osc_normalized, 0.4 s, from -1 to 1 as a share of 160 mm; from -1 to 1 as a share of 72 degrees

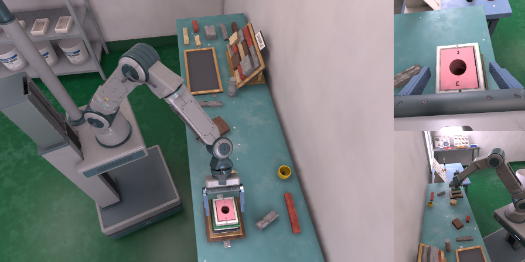R 347 -534 113, -22 -68 -70, -95 30 0, 108. Base. Camera 192 -749 1019, 18 51 -84, 92 -39 -4

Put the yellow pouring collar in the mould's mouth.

[0.161, 0.179, 0.379, -0.001, -0.001, 0.035, -0.96, 0.000, 0.000, 0.000]
